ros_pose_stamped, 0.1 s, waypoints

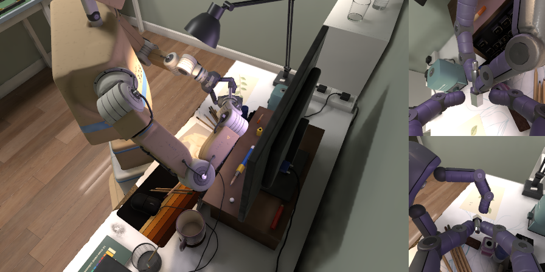R 437 -74 175, 37 77 -52, 90 -43 0, 3, tips 0 -10 146, 0 10 146. L 452 -53 151, 68 -44 -59, -73 -29 -62, 28, tips 0 23 130, 0 -22 131. Base. Camera 78 -846 1020, 18 58 -79, 94 -33 -3
right_pose: {position: {x: 0.4365, y: -0.0743, z: 0.1746}, orientation: {x: -0.737, y: -0.465, z: -0.414, w: 0.263}}
right_gripper: {position: 0.0033}
right_thumb: {thumb_x: 0.0000, thumb_y: -0.0097, thumb_z: 0.1457}
right_index: {index_x: 0.0000, index_y: 0.0102, index_z: 0.1462}
left_pose: {position: {x: 0.4523, y: -0.0532, z: 0.1512}, orientation: {x: -0.665, y: 0.593, z: -0.449, w: 0.069}}
left_gripper: {position: 0.0278}
left_thumb: {thumb_x: 0.0000, thumb_y: 0.0225, thumb_z: 0.1301}
left_index: {index_x: 0.0000, index_y: -0.0219, index_z: 0.1310}
base: {forward: 0.0000, left: 0.0000, turn_left: 0.000}

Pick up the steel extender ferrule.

right_pose: {position: {x: 0.4367, y: -0.0745, z: 0.1745}, orientation: {x: -0.735, y: -0.465, z: -0.412, w: 0.271}}
right_gripper: {position: 0.0000}
right_thumb: {thumb_x: 0.0000, thumb_y: 0.0003, thumb_z: 0.1417}
right_index: {index_x: 0.0000, index_y: -0.0028, index_z: 0.1412}
left_pose: {position: {x: 0.4519, y: -0.0536, z: 0.1507}, orientation: {x: -0.665, y: 0.596, z: -0.445, w: 0.068}}
left_thumb: {thumb_x: 0.0000, thumb_y: 0.0224, thumb_z: 0.1301}
left_index: {index_x: 0.0000, index_y: -0.0219, index_z: 0.1309}
base: {forward: 0.0000, left: -0.0002, turn_left: 0.000}
